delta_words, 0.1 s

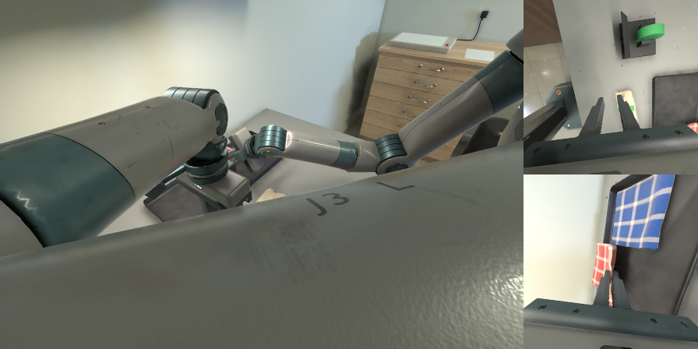R -149 542 681, -61 61 50, 47 79 -39, 6. L -94 417 291, 0 100 1, -80 0 61, 31. Base. Camera 1378, -3 67 74, 100 5 0

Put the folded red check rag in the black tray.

R right 13 down 9 near 10 tipnear 1 tipright 1 open 1 L right 0
